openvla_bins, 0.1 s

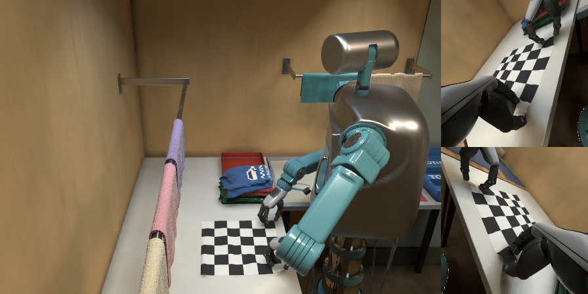R 201 289 1573, -1 90 45, -89 20 -42, 29, tips 15 25 124, 21 69 125, 4 69 125. L 202 398 1355, 0 89 45, 85 23 -47, 29, tips 15 -25 124, 21 -69 125, 4 -69 125. Base. Camera 986, 0 -89 -45

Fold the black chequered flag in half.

128 130 129 128 128 128 78 128 128 128 128 128 128 128 128 128 128 130 129 128 128 128 79 128 128 128 128 128 128 128 128 128 128 128 128
